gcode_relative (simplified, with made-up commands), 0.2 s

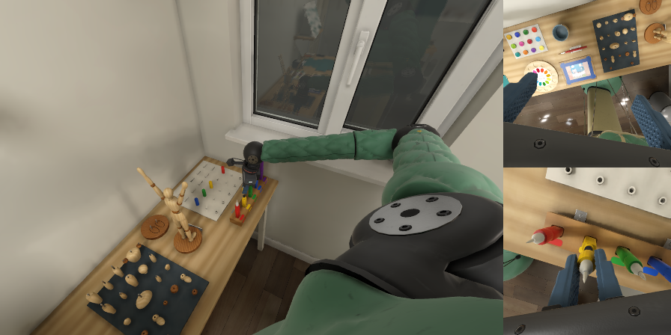R 632 -390 937, 11 17 -98, 85 -53 0, 19. L 562 308 1551, 0 0 -100, 0 -100 0, 110. Base. Head -37 43. Camera 127 -50 1652, 58 -43 -69, -60 -80 0

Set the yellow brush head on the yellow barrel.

T1 G91 G1 X0.6 Y0.2 Z-14.7 A0.0 B0.0 C0.0 S0.5
